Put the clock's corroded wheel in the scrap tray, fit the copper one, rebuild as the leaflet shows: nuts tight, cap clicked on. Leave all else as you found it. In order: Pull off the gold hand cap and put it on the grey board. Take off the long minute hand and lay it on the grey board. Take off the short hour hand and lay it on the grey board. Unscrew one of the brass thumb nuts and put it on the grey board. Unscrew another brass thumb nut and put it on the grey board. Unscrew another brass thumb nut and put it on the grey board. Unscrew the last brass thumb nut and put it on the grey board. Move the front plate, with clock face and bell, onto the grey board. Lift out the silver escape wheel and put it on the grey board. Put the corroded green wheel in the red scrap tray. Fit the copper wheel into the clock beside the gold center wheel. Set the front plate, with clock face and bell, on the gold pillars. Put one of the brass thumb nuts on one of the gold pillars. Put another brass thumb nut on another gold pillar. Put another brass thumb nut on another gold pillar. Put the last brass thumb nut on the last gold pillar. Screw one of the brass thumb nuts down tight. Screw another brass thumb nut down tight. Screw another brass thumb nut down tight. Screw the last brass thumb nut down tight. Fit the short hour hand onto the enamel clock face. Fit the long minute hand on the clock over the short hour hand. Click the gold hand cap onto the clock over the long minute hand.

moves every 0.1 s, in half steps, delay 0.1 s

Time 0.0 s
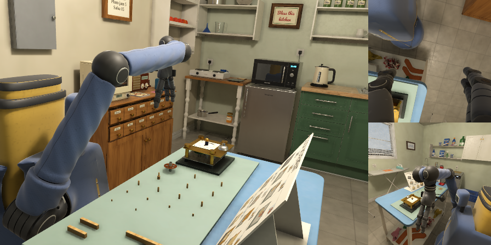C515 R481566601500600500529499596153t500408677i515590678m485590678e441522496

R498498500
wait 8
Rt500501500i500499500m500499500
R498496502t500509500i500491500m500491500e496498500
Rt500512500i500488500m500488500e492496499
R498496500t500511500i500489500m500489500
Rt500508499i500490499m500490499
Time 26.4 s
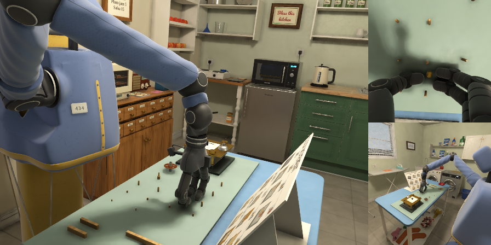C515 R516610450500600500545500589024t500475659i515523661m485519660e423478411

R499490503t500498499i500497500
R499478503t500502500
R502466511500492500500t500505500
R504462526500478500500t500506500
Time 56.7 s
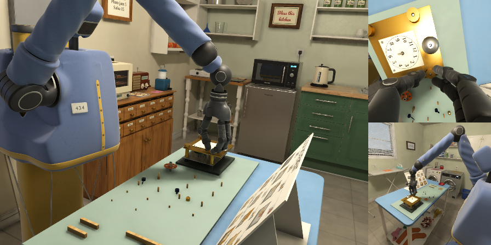C515 R535587508501600499570499428016t500478676i515518678m485516677e438434501

R501494502500592500500t500497500m500507501
R501496502500606500500i500505500
R500498504498606501500
R500498504498606501500
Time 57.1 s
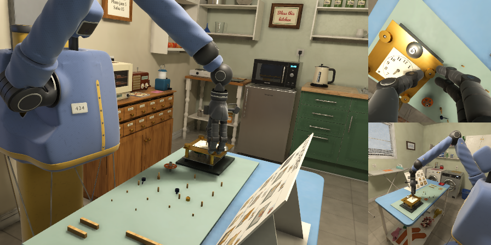C515 R536586508500600500510500400027t500475676i515524678m485524678e439438484

R502498503497604499500e514526455
R501498502497604499500
R499498503498604501500
R501498502498604501500e516532454
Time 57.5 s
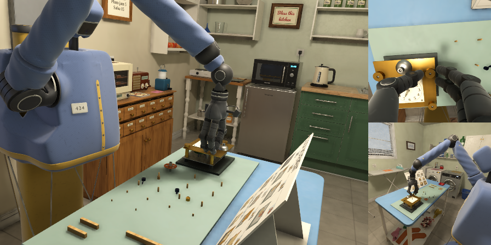C515 R536586508500600500437500423027t500475676i515524678m485524678e441444473

R501498502498604501500
R501498502498602501500e514532458
R501498502497604499500
R499498503497604499500
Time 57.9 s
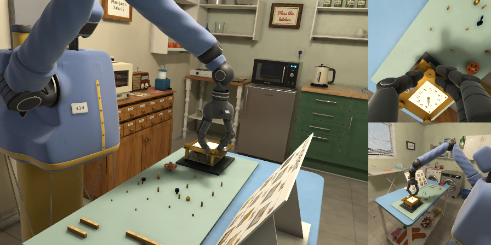C515 R536586508499600500400499490027t500475676i515524678m485524678e444450463

R498498501500604500500e513536461
R498500501500604500500
R498498501498602501500
R499498503498602501500e516538469
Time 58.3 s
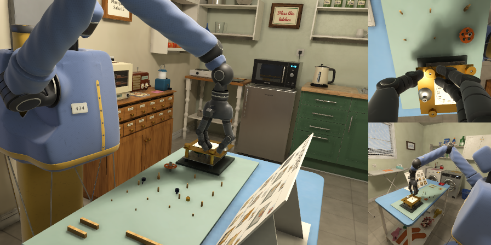C515 R536586508500600501429499570027t500475676i515524678m485524678e446459452

R499498503498602501500
R498498501498600501500e513534473
R498500501498598501500
R498498504498598501500e513534475
